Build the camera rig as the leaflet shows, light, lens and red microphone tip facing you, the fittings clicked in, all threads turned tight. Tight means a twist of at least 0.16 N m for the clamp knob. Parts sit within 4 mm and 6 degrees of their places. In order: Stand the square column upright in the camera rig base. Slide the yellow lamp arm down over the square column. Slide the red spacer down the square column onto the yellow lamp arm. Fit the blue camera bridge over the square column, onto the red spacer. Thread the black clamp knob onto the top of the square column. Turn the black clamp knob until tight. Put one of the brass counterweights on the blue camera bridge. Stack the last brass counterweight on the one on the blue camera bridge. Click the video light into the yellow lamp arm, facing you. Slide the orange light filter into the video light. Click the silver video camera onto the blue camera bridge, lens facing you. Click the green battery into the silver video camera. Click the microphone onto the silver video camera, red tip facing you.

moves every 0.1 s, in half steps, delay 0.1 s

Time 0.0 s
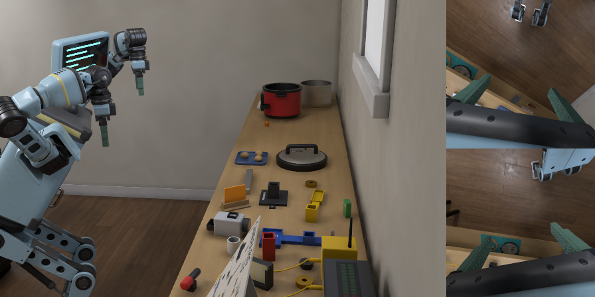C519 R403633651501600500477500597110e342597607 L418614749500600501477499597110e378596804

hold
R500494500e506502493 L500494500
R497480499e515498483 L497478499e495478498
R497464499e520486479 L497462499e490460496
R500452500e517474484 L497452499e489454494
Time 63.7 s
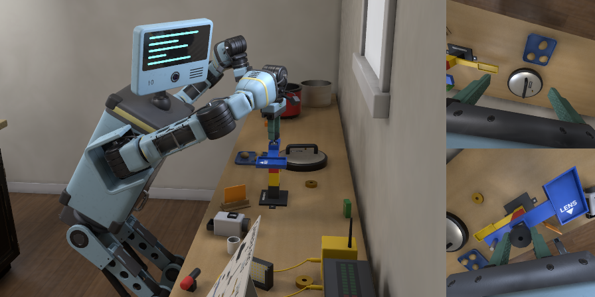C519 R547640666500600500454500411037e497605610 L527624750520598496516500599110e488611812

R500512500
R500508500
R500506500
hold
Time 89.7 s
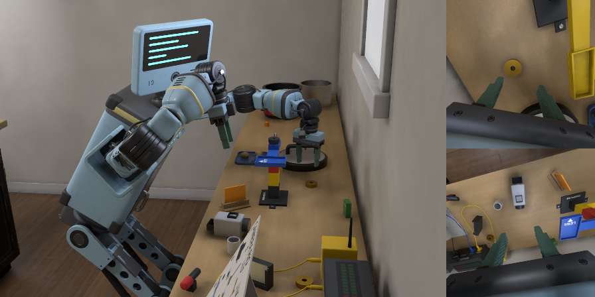C519 R506623601521598497517500599052e451605553 L582680697499600500423499564064e525624751

R475516463 L511536492
R486512477 L506524497
R493506490 L503514500
L500508500
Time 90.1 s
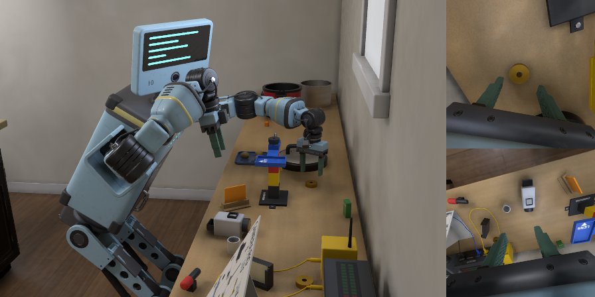C519 R501627594521598496517500599052e443612548 L585687695500600500423500564064e526630746

hold
hold
hold
L499512493
L497528486
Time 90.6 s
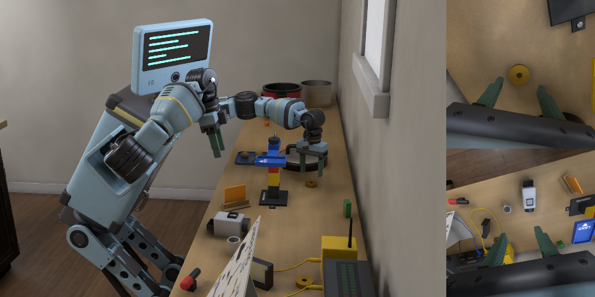C519 R501627594521598496517500599052e443612548 L585688695500600500423500564064e526630746

L497538489
L500540494
L501532499
L500524500
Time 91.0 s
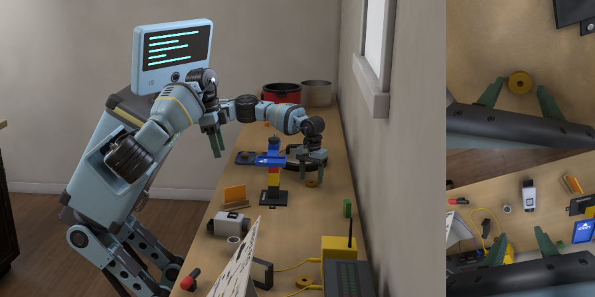C519 R501627594521598496517500599052e443612548 L584695693500600500423500564064e526634744

hold
hold
L501500501
L501500501501498499469
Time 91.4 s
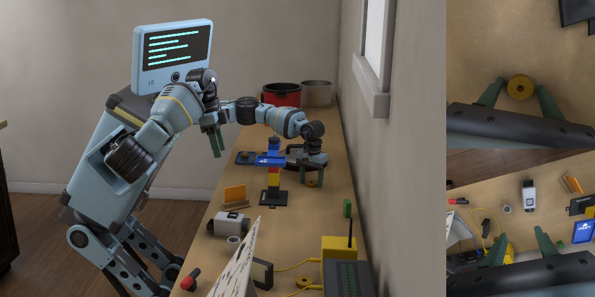C519 R501627594521598496517500599052e443612548 L584698693500600500423500564064e527635744

hold
L499500499500500500500
hold
hold
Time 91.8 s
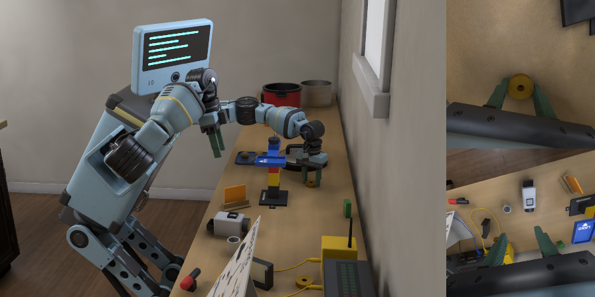C519 R501627594521598496517500599052e443612548 L584698693500600500423500563045e527635744

hold
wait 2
L500484500
L499464501
L494436500
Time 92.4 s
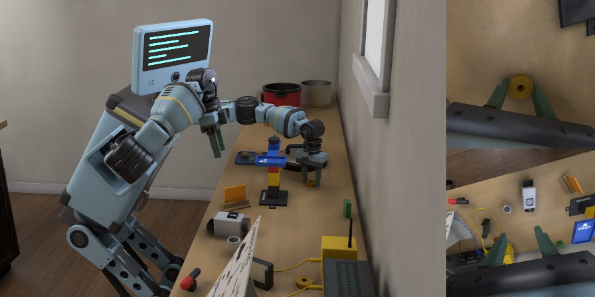C519 R501627594521598496517500599052e443612548 L584696693500600500423500564045e527635744

L487412496
L479392493
L470384493
L465384490
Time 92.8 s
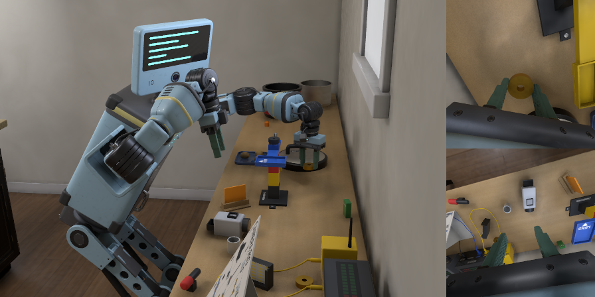C519 R501627594521598496517500599052e443612548 L581676692500600500423500564045e526626746

L458386489e483436506
L452388489e480432503
L446390486
L438396483
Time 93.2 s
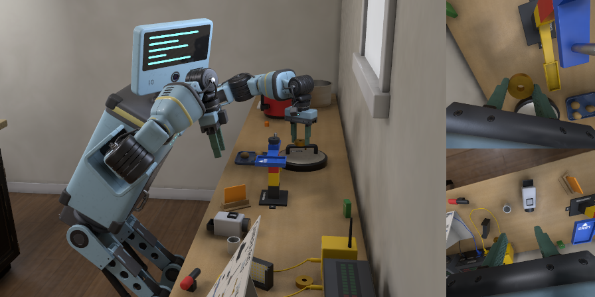C519 R501627594521598496517500599052e443612548 L571652690501600500423500563045e522612748

L432402483
L428418481499500501500
L428440481
L445482487
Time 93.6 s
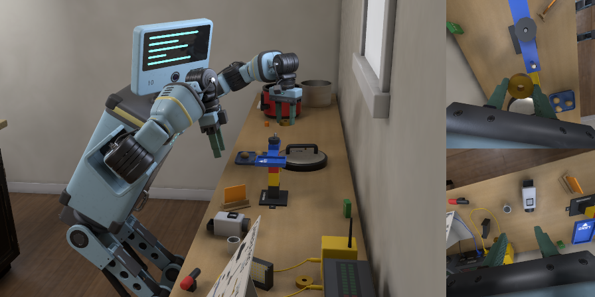C519 R501627594521598496517500599052e443612548 L558634686500600500423500563045e517601749

L466518491
L486530494
L497522497
L500514500
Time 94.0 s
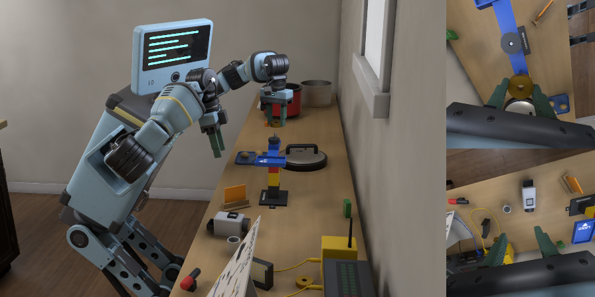C519 R501627594521598496517500599052e443612548 L550634684500600500423500563045e517600752

L500508500
L500504500
hold
hold
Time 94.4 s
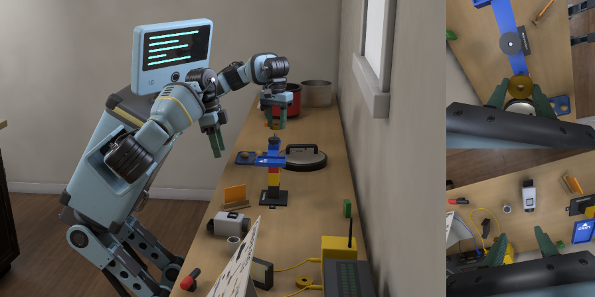C519 R501627594521598496517500599052e443612548 L550636684500600500423500563045e517601752

hold
L499504496504500499500
L496508493508500497500
L494512492507500499500
L496514496
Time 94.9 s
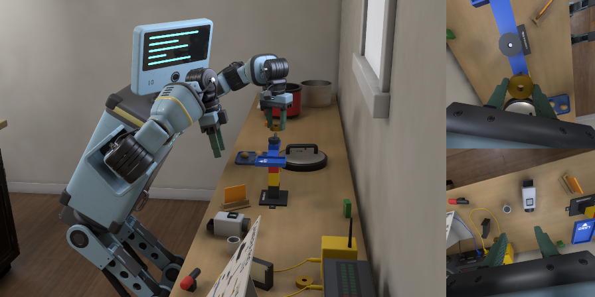C519 R501627594521598496517500599052e443612548 L549638684501600503423499563045e517601750

L499516499
L501514501
L501510501
L500506500
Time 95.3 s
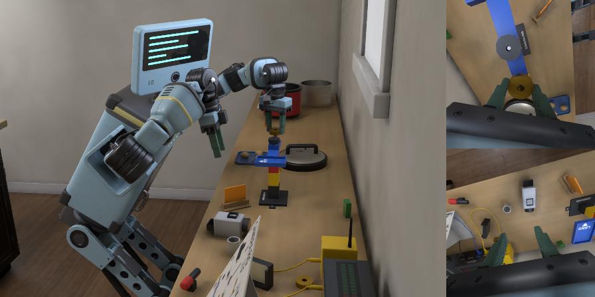C519 R501627594521598496517500599052e443612548 L549641683501600504423498563045e518602750

hold
hold
hold
L499510501
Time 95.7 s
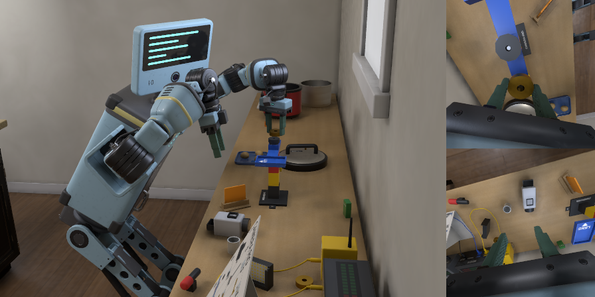C519 R501627594521598496517500599052e443612548 L549642683501600504423498563045e518602751

L500522503
L501528501e503506506
L501526501
L500516500
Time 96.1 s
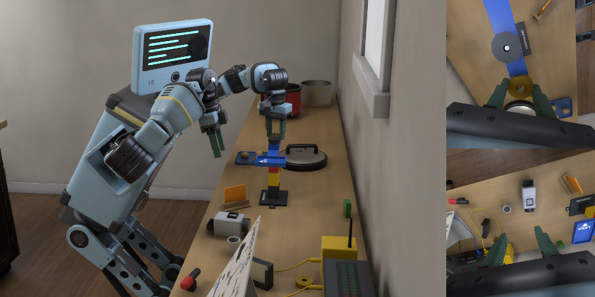C519 R501627594521598496517500599052e443612548 L549646683501600504423498563045e519604752

L500508500
hold
hold
hold
L500500500500500500514
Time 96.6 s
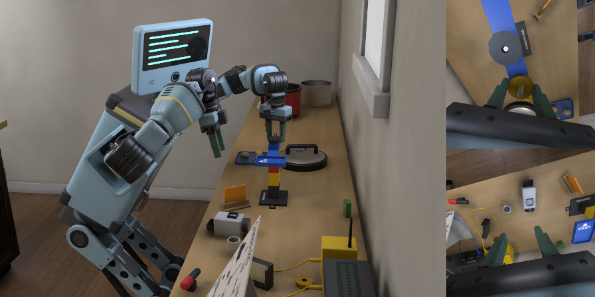C519 R501627594521598496517500599052e443612548 L549648683501600504423498563045e519605752

hold
hold
hold
R507508493500498500512 L500492500
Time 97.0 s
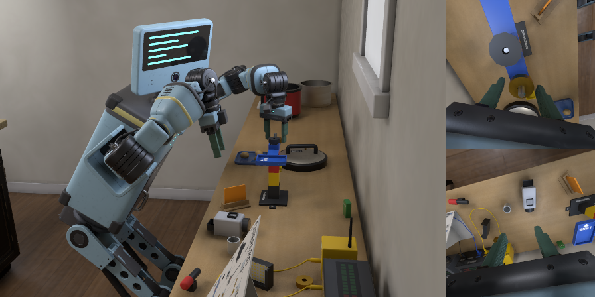C519 R501627594521598496517500599052e443612548 L549648683501600504423498563059e519605752

R520520477500496500500 L499476499
R534534460500492497500 L499458499
R547548448500488494500 L497442497
R557558435500484494500 L491436517501510499500
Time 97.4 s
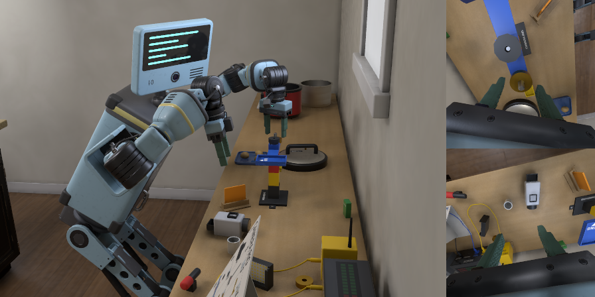C519 R506632588522597497513500599064e442615546 L549642683501600504423498563059e518603751

R564564428500482494500 L482442552503528497500
R568566427499482493500e487530490 L474460588504540496500
R569566425499482493500 L467480609504548493500
R569562425500480492500 L464492617504550493500e472508619
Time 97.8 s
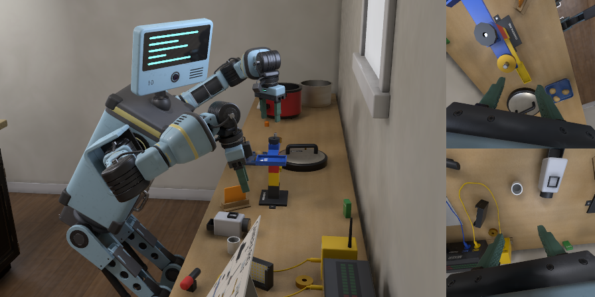C519 R520646572526597500499500600064e440623544 L545631697505600505439499579059e515598760

R569562422501480493500 L464496617504552493500e463514619
R569562420501482493500 L463496616503552492500e457524616
R571562421500482492500 L462494617503552492500e450532614
R571562424500482492500 L463492616501550493500e445538606
